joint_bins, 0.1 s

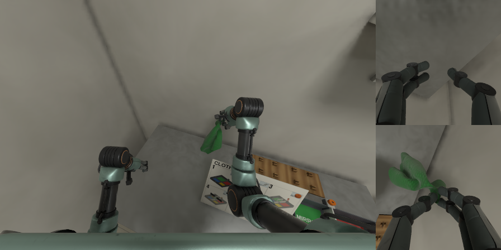R joints 23 -7 114 -1 -104 -11, 586 -184 1172, 53 10 -84, 83 16 54, 0, tips 0 -10 146, 12 7 148, -12 4 147. L joints -10 5 131 5 -109 -76, 381 250 1032, 21 0 -98, -17 98 -4, 32, tips 0 25 145, 12 -24 146, -12 -24 147. Torso joints 896. Base. Head 0 49. Camera 131 1 1655, 66 0 -75, 0 -100 0

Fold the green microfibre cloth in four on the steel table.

128 128 128 128 128 128 0 128 128 128 128 128 128 128 128 128 128 128 128 128 128 128 65 128 128 128 128 128 128 128 128 128 128 128 128 128 128 128
